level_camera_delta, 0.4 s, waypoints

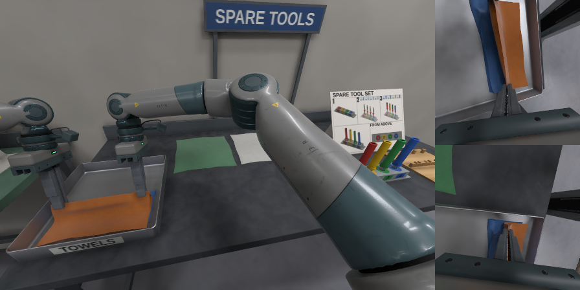R -234 389 352, 5 95 -30, 17 -31 -94, 4. L -454 391 309, 6 95 -30, 18 -31 -94, 4. Base. Head -11 32. Camera 449, 0 53 85, 100 0 0

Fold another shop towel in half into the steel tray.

R496517520497500499502 L496517521496500499501 B500500500
